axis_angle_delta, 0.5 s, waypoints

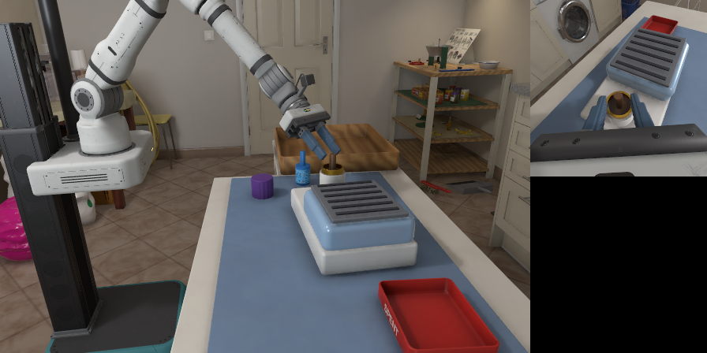R 650 -374 157, 42 -66 -62, -84 -54 0, 36. Base. Camera 417 -1227 444, 9 93 -37, 99 -12 -4

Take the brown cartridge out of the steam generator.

position: 0.8 -1.3 -1.2; rotation: -0.36 -0.67 0.65 0.1
